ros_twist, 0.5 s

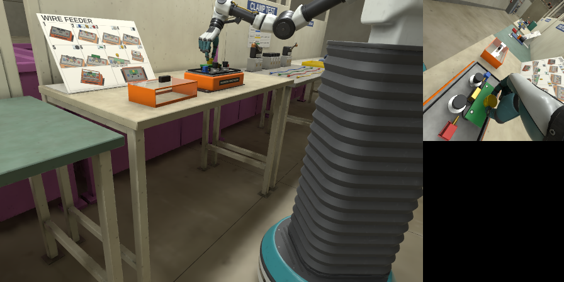R 542 -436 977, 0 0 -100, 56 83 0, 15, tips 15 26 124, 15 69 125, 7 44 74, -10 40 66, -22 39 59. Base. Camera 588 855 1089, -5 -92 -38, -100 4 6

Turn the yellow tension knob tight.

twist: {linear: {x: 0.000, y: 0.001, z: 0.000}, angular: {x: -0.01, y: 0.00, z: -1.62}}
gripper: {position: 0.000}
thumb: {thumb_x: 0.002, thumb_y: 0.025, thumb_z: -0.007}
index: {index_x: 0.005, index_y: -0.028, index_z: -0.010}
middle: {middle_x: 0.000, middle_y: 0.000, middle_z: -0.009}
ring: {ring_x: 0.000, ring_y: 0.000, ring_z: -0.011}
little: {little_x: 0.003, little_y: 0.000, little_z: -0.009}
cmd_vel: {linear: {x: 0.000, y: 0.000}, angular: {z: 0.000}}
